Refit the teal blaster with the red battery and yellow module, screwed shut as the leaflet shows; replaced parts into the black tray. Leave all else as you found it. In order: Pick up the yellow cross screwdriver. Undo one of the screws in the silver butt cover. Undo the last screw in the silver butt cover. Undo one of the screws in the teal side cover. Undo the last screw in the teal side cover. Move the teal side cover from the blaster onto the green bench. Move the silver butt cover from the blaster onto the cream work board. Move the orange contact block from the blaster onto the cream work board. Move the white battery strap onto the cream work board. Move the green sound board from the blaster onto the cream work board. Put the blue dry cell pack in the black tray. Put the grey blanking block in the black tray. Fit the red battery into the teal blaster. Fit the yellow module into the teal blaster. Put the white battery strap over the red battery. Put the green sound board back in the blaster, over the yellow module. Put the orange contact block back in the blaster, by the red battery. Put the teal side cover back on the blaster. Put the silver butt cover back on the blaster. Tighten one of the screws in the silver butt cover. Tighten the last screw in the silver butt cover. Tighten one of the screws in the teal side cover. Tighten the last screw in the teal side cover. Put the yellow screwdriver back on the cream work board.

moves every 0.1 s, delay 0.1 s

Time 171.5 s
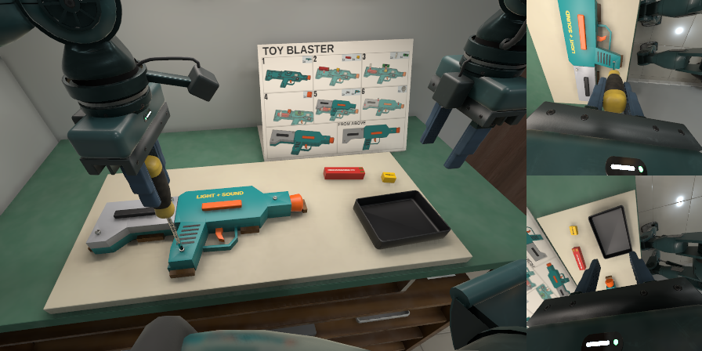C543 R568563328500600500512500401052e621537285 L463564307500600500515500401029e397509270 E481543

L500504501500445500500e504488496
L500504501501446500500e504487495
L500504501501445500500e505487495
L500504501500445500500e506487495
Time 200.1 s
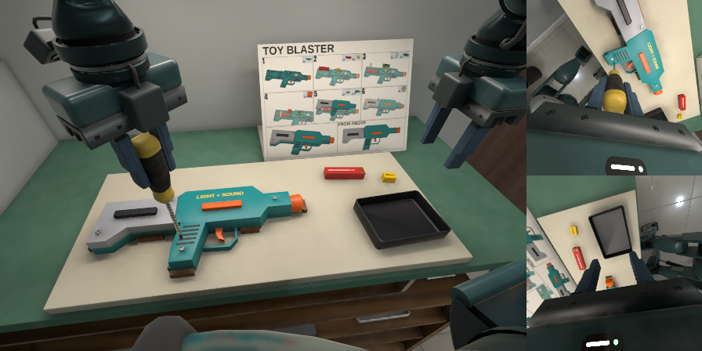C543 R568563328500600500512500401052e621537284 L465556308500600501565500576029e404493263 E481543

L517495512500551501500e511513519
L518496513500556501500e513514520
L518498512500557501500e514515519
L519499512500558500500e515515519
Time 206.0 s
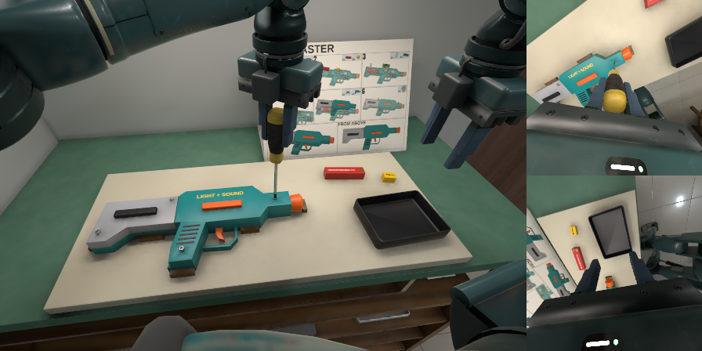C543 R568563328500600500512500401052e621537285 L505564336501600500592499461029e446516288 E481543

L500504500499445501500e502496498
L500504499499446501500e501496498
L500504499500446500500e500496499
L499504499500445500500e500495499
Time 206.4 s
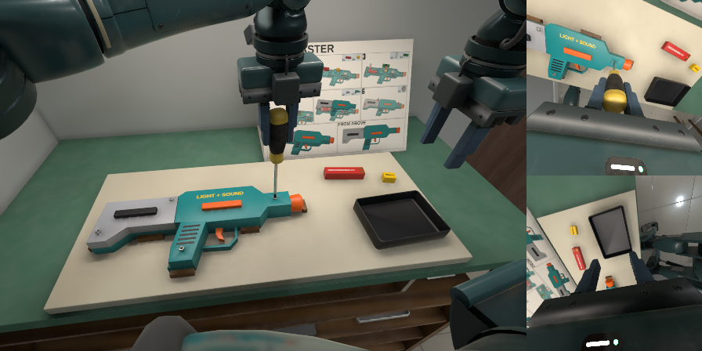C543 R568563328500600500512500401052e621537285 L505564336501600501593499538029e446514288 E481543

L500504500499445500500e502495498
L500504500499446500500e503495498
L500503500499446500500e503495498
L500503500500450500500
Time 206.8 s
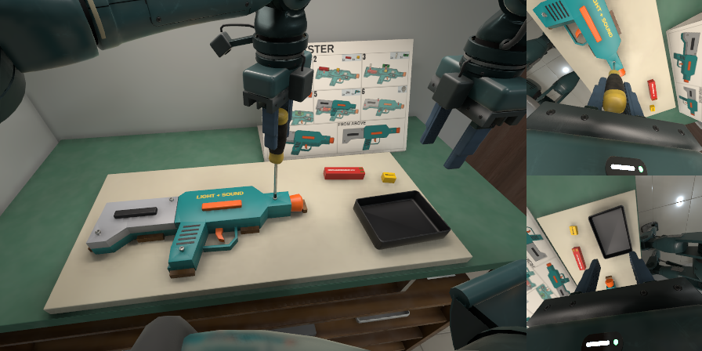C543 R568563328500600500512500401052e621537285 L505564336501600501538499592029e447512287 E481543

L500503500500467500500
hold
hold
hold
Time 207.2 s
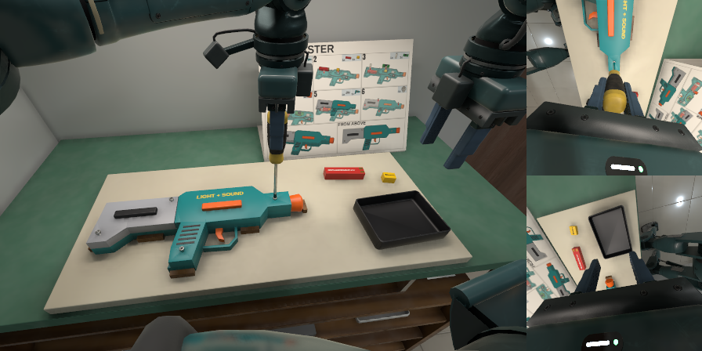C543 R568563328500600500512500401052e621537285 L505564336501600501511499599029e447511286 E481543

L500500500
L500497501500503501500
L500496501500524501500
L500497500500546501500e500503501
L500500500500558500500
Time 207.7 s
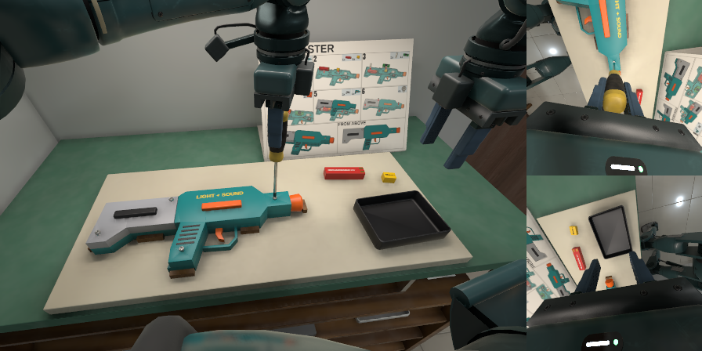C543 R568563328500600500512500401052e621537284 L505563336500600501533499594029e448511286 E481543

L500500500500559500500
L499500500500559501500e499506502
L500500500500560501500
L500500500500560501500
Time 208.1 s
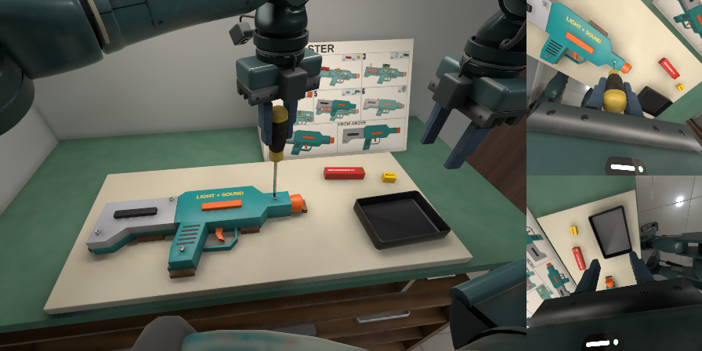C543 R568563328500600500512500401052e621537284 L505563336500600500597500525029e447515288 E481543

L500500501500560500500e500505502
L500500500500561500500
L500500500500560501500
L500500500500560501500e502504501
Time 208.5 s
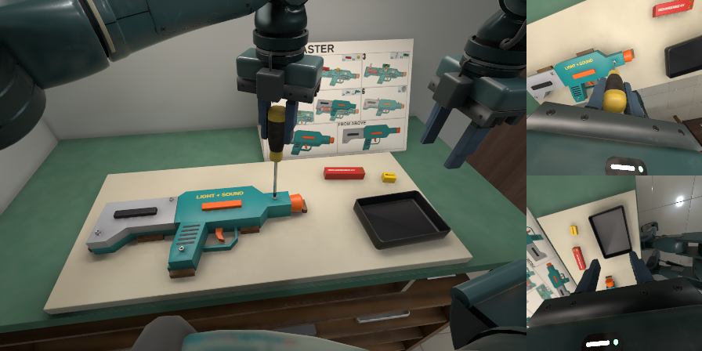C543 R568563328500600500512500401052e621537284 L505563336501600500587499451029e447517288 E481543

L501500500500560501500
L501500500500561500500
L500500500500560500500e500503501
L500500500500560500500
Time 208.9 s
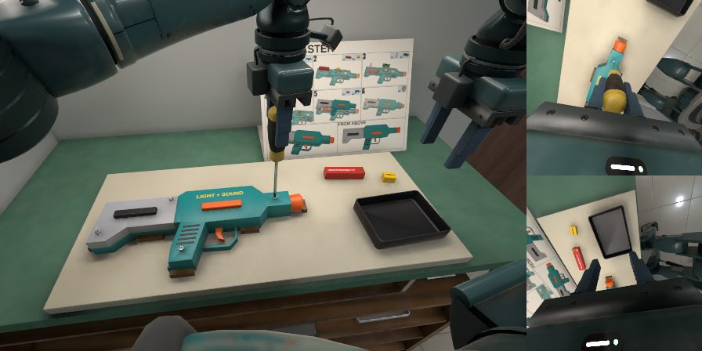C543 R568563328500600500512500401052e621537284 L505563337500600499508499400029e447519289 E481543

L500500500500560501500
L501500500500561501500e501503500
L500500500500560500500
L500500500500560500500
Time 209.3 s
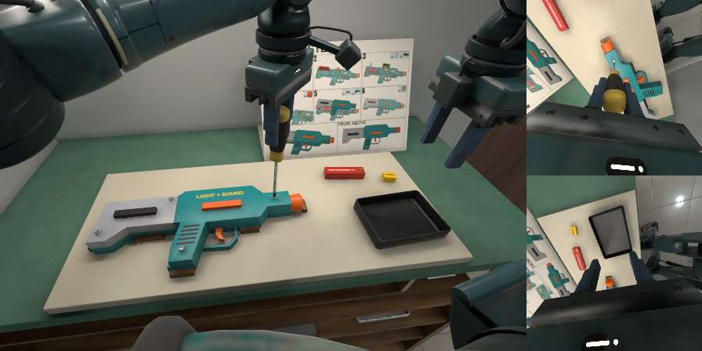C543 R568563328500600500512500401052e621537284 L505563336499600500428499430029e448520289 E481543

L500500500500559500500e498502500
L500500499500560500500
L500500500500556500500
L500503500500536500500
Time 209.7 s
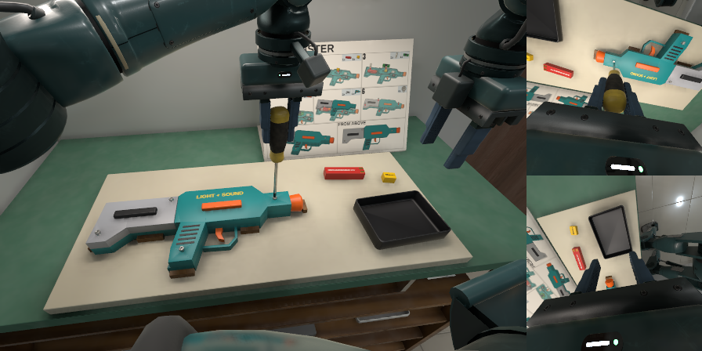C543 R568563328500600500512500401052e621537284 L505563336500600500400500508029e447522290 E481543

L500506500500511500500
L500505500500483500500e498498499
L500504500500462500500
L500504501500447500500
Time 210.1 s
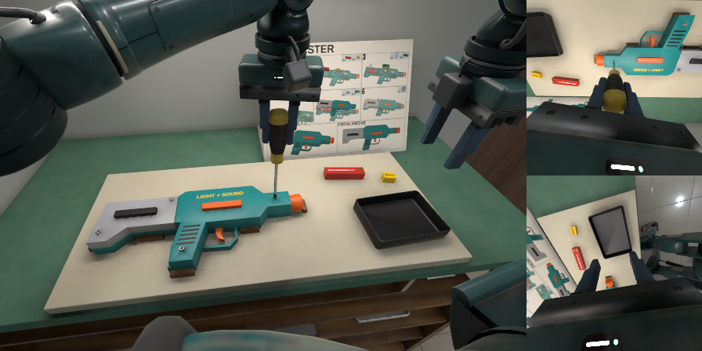C543 R568563328500600500512500401052e621537285 L505564337500600500400500494029e447522290 E481543

L500504501500441500500
L500504501500439500500e501497499
L499504501500437500500e500496499
L499504501500437500500e499497499
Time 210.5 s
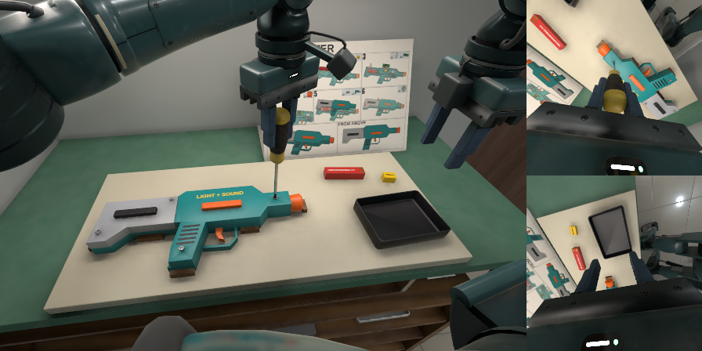C543 R568563328500600500512500401052e621537285 L505563337500600500440500420029e447520290 E481543

L499504501500437500500e500497500
L499503500500437500500e500496500
L499503500500437500500
L500503500499438500500
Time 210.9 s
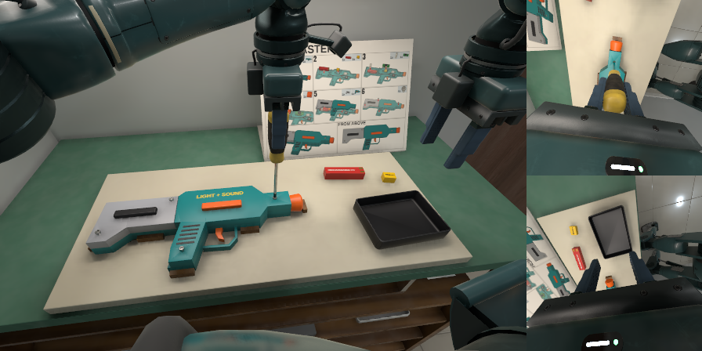C543 R568563328500600500512500401052e621537285 L505564336501600500525500403029e446519289 E481543

L500503501499438500500e502496499
L500503500499437500500
L500503500500437500500
L500503500500437500500e500495498
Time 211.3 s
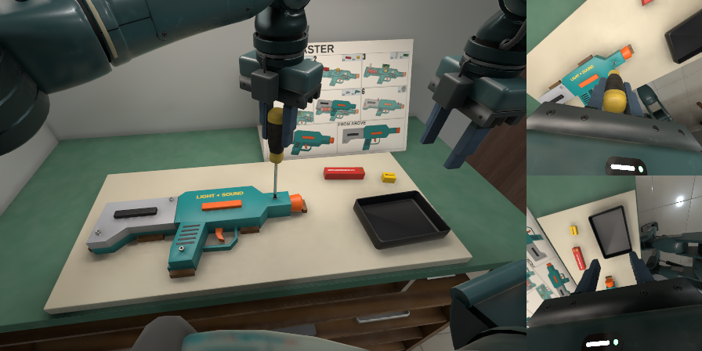C543 R568563328500600500512500401052e621537285 L505564337501600500591499459029e446517289 E481543

L500503500499438500500
L500503500499437500500e502494498
L500503500500438500500
L500503499500438500500
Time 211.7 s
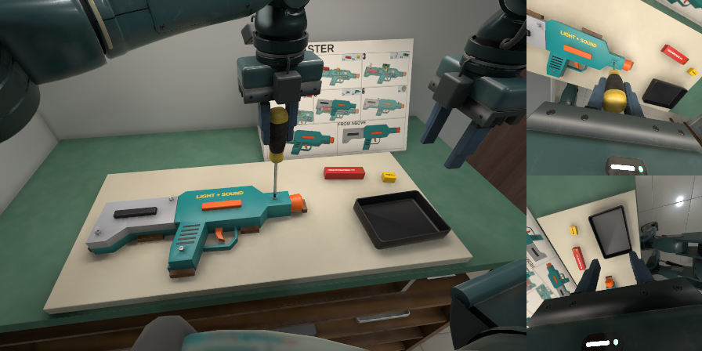C543 R568563328500600500512500401052e621537285 L505564337501600500594499535029e447515288 E481543

L500503500500438500500e501493497
L500503500499438499500
L501502500500441500500
L501502500500462500500
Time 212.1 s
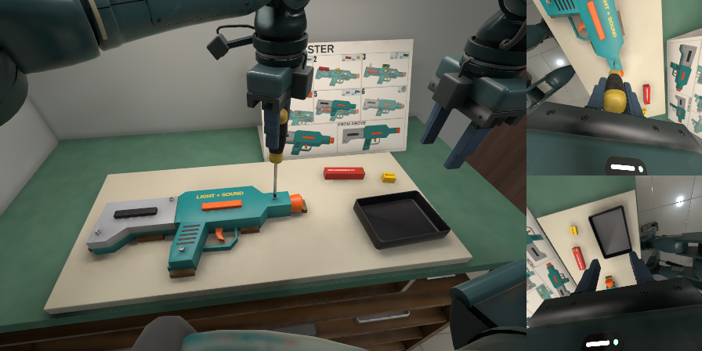C543 R568563328500600500512500401052e621537285 L505564336501600501523499597029e447512287 E481543

L501503500500484500500
hold
hold
L500499500
L500496500500504500500e501496498
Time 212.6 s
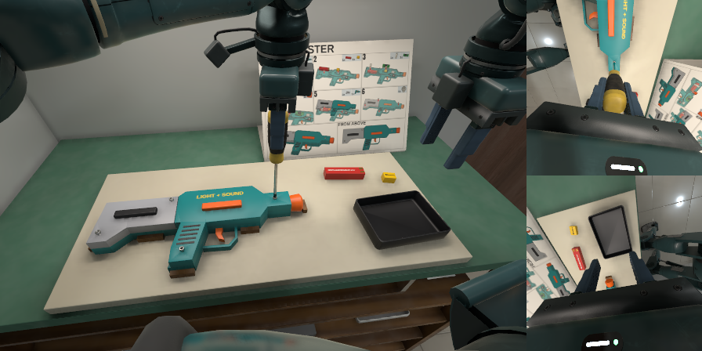C543 R568563328500600500512500401052e621537285 L505564336500600501510499600029e447512287 E481543

L499496500500524500500e501498500
L499498500500546500500e499502501
L499500501500557500500
L500500501500560501500
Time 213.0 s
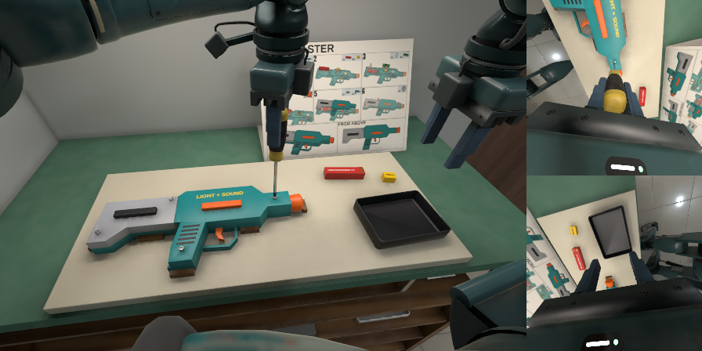C543 R568563328500600500512500401052e621537284 L504562336501600500552499586029e447512287 E481543

L500500500500560501500
L500500500500560501500e500505502
L500500501500560500500
L500500501500561500500
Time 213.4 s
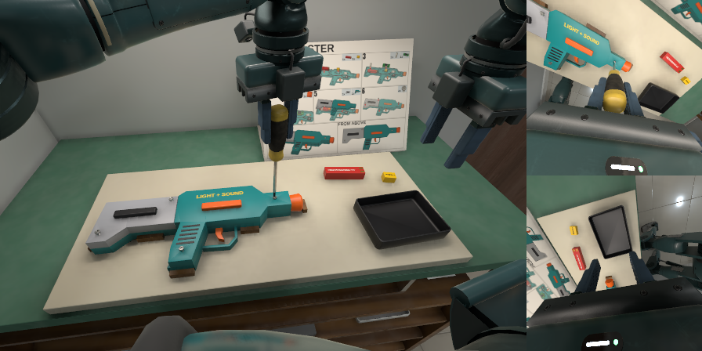C543 R568563328500600500512500401052e621537284 L504563336500600500596500526029e447515288 E481543

L500500500500560501500e502504501
L501500500500559501500
L501500500500560500500
L500500500500560500500e499504501
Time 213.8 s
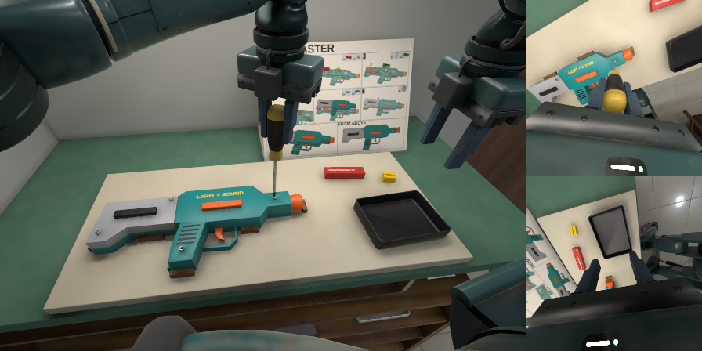C543 R568563328500600500512500401052e621537284 L505562337500600499575499434029e448518289 E481543

L500500500500560500500
L500500500500560501500
L501500500500560501500e502502500
L500500500500560500500
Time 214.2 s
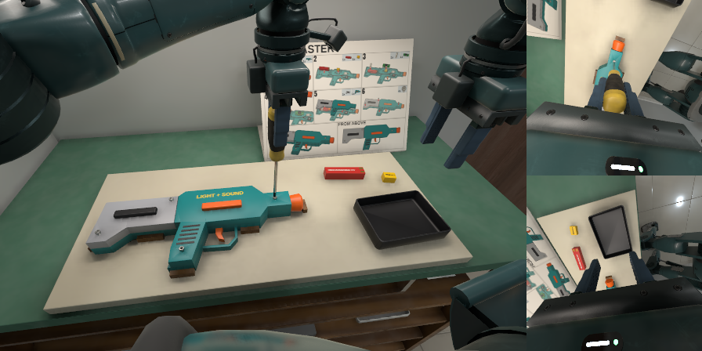C543 R568563328500600500512500401052e621537284 L505563337500600499497499400029e448519289 E481543

L500500500500560500500
L500500500500560500500e500503501
L501500500501560500500
L500499499501560500500
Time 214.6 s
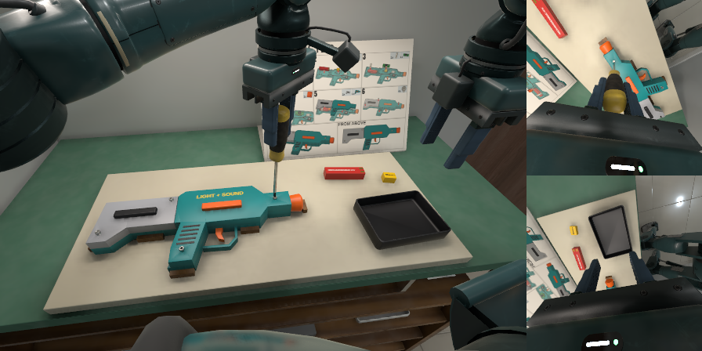C543 R568563328500600500512500401052e621537284 L505563337499600500421499438029e448521289 E481543

L500500499500560500500e499502501
L500500500500556501500
L500503500500536500500
L500506499500510500500
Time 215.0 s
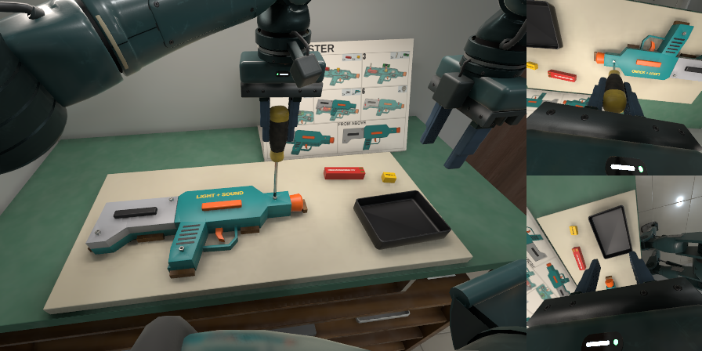C543 R568563328500600500512500401052e621537284 L505563337499600501400499508029e447521290 E481543

L499505500500482500500
L500503501500462500500e502498500
L500503501499448500500
L500503501500441500500
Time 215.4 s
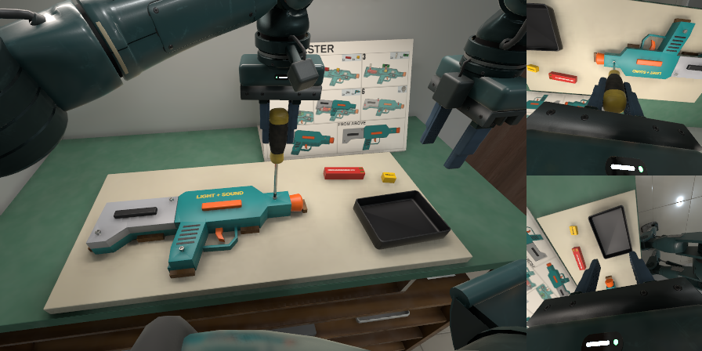C543 R568563328500600500512500401052e621537285 L505563337500600501400500493029e447522290 E481543

L500503500500438500500e500497499
L499503501500438500500
L499503501500437500500
L499503501500437500500e500496499
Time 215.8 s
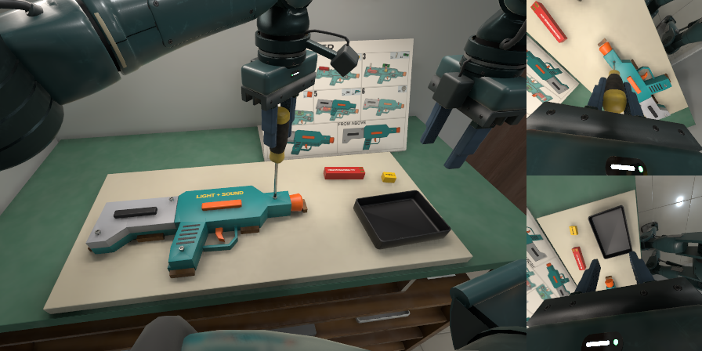C543 R568563328500600500512500401052e621537285 L505563337500600500449500414029e447521290 E481543

L499503501500438500500
L499503501500438500500
L500503501500437500500e500496499
L500503500500437500500
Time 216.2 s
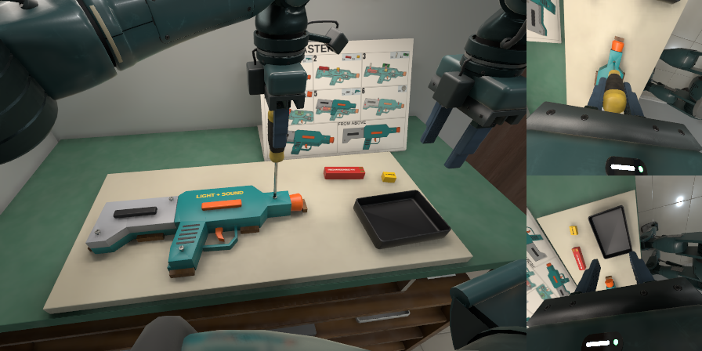C543 R568562328500600500512500401052e621537285 L505563337501600500524500403029e447519289 E481543

L500503500500438500500
L499503500500437500500e499495499
L499502501499437500500
L499502500499438500500
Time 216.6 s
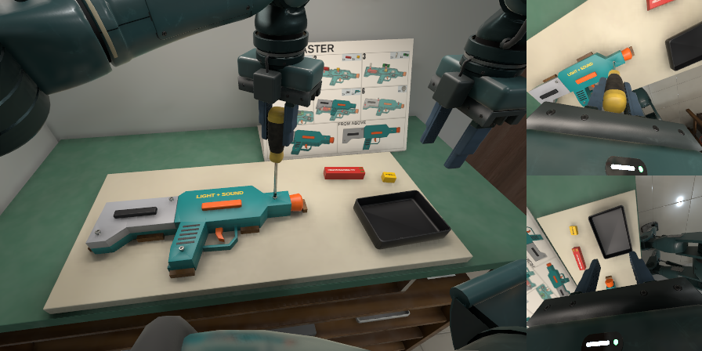C543 R568563328500600500512500401052e621537285 L505563337501600500595499469029e446517288 E481543

L500502500500438500500e501493498
L500502499500437500500
L500502500500437500500
L500502500499437500500e503493498
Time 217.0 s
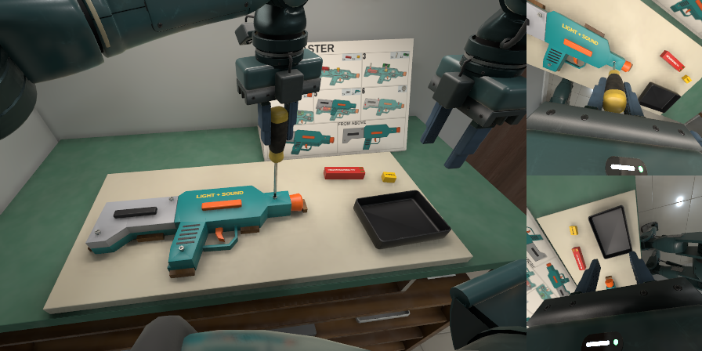C543 R568563328500600500512500401052e621537285 L505563336501600501584499555029e446514288 E481543

L500502500499438500500
L500502500500442500500
L501502500500463501500
L500502500500485500500
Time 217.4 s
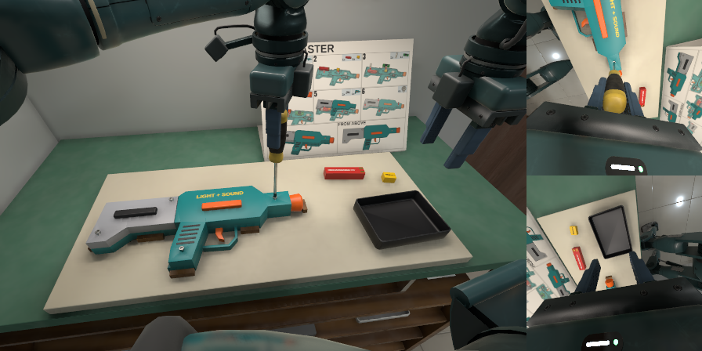C543 R568563328500600500512500401052e621537285 L505563336501600501523499597029e447512287 E481543

hold
L500502500500499500500
hold
hold
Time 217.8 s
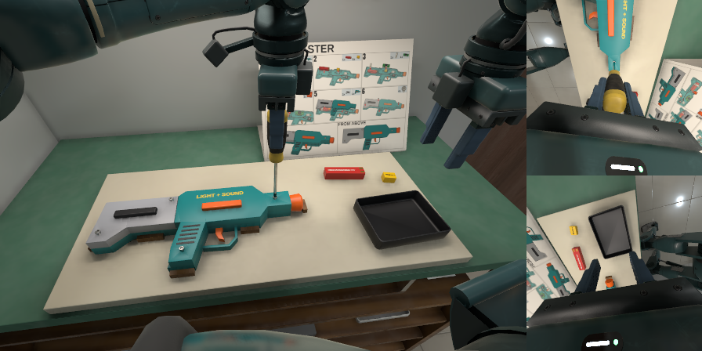C543 R568563328500600500512500401052e621537285 L505563336501600501510499600029e447512287 E481543

L500499500
L501496500500504500500
L500496500500524501500e503498499
L500498500500546501500e501501500
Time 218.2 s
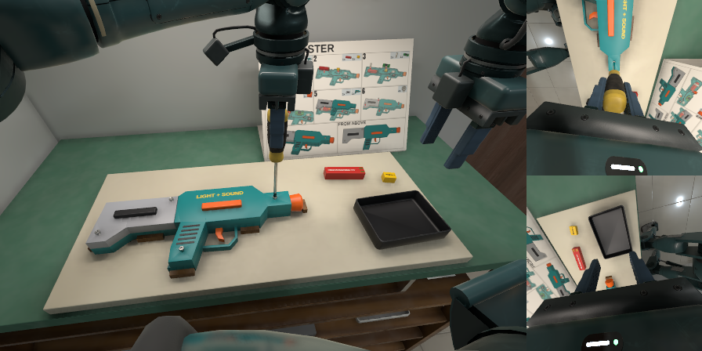C543 R568563328500600500512500401052e621537284 L505563336501600501516499599029e448512286 E481543

L500499501500557500500
L500500501500560500500
L499500500500560501500e499506502
L500500500500560501500
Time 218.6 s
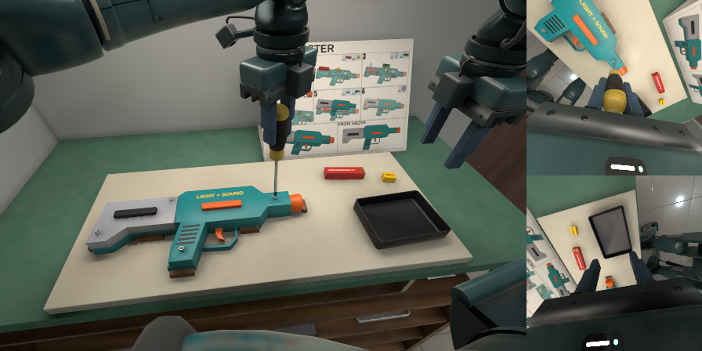C543 R568563328500600500512500401052e621537284 L505562336501600500583499555029e447514287 E481543

L500500500500560500500
L500500500500560500500e500504502
L500500500500560501500
L501499501500560501500
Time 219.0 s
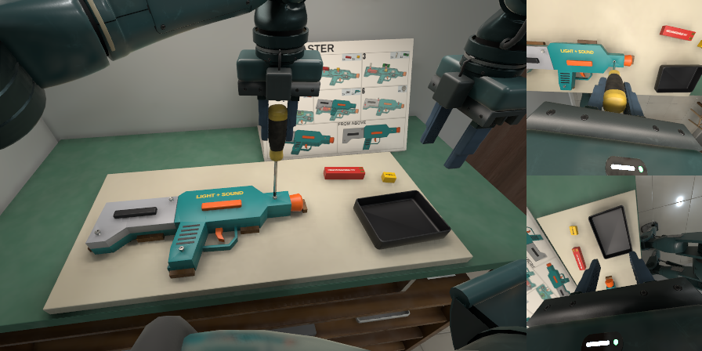C543 R568563328500600500512500401052e621537284 L505562337501600500596499472029e447517288 E481543

L501500500500560500500e501504501
L500500500500560500500
L499500500500561500500
L500500500500560501500e501503501
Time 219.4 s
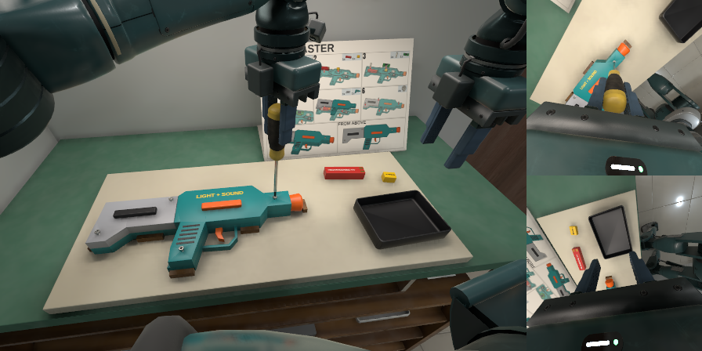C543 R568563328500600500512500401052e621537285 L505562337500600499539499408029e448519289 E481543

L500500500500559501500
L501500500500560500500
L501500500500560500500e500503500
L500500500501560500500
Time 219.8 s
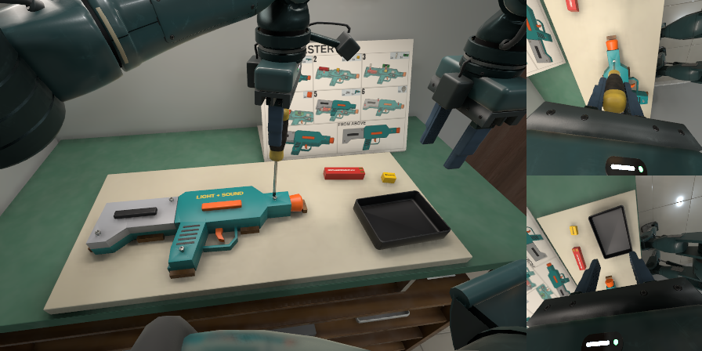C543 R568563328500600500512500401052e621537284 L505562337500600499465499406029e448520289 E481543

L500500500501560500500
L500500500500561500500e500501501
L500500500500560501500
L500500499500555501500
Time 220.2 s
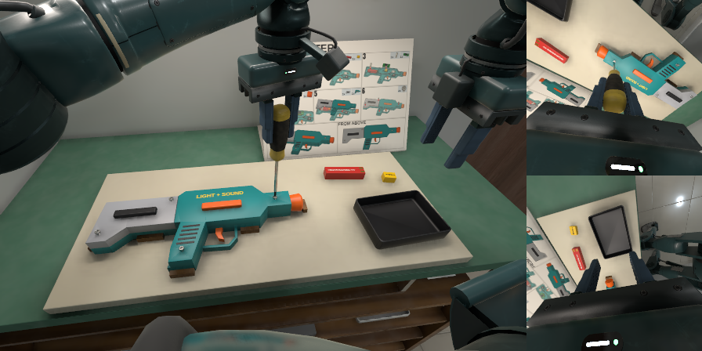C543 R568563328500600500512500401052e621537284 L505562337500600500405500468029e448521290 E481543

L500503499500536500500
L500506500500511500500
L500505501500483500500
L500503501500462500500e502497500
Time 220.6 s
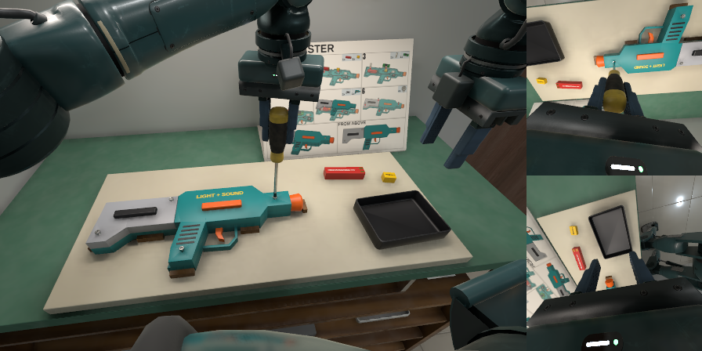C543 R568563328500600500512500401052e621537285 L505563337500600500402500519029e447523290 E481543

L500503501500448500500
L500503501500440500500
L500503501500438500500e500497499
L499503501500437500500
